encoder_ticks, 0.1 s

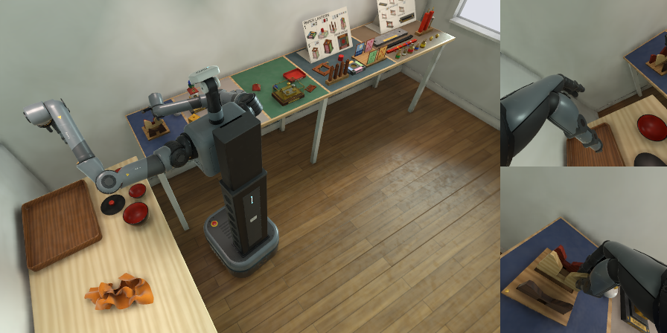R joints 68 13 -65 77 30 -85 81, 646 98 91, 0 1 -100, 99 -14 0, 4, tips 16 34 123, 24 54 125, 6 55 124, -13 40 60. L joints -13 94 55 93 95 -95 3, 432 568 417, 0 0 -100, -100 0 0, 96, tips 17 13 122, 29 -106 123, 6 -107 125, -18 -107 121. Torso joints 596. Base. Camera -844 461 1300, 52 -36 -78, -62 -78 -5
2823,2201,1310,2921,2393,1077,2964,4,16,34,123,24,54,125,6,55,124,-13,40,60,1902,3112,2670,3101,3131,966,2081,96,17,13,122,29,-106,123,6,-107,125,-18,-107,121,596,0,0,2048

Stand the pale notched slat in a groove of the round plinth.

2853,2211,1339,2941,2419,1037,2949,0,21,64,110,22,36,117,6,40,117,-13,41,58,1902,3113,2670,3101,3131,967,2081,96,17,13,122,29,-106,124,6,-107,125,-18,-107,121,596,0,0,2048
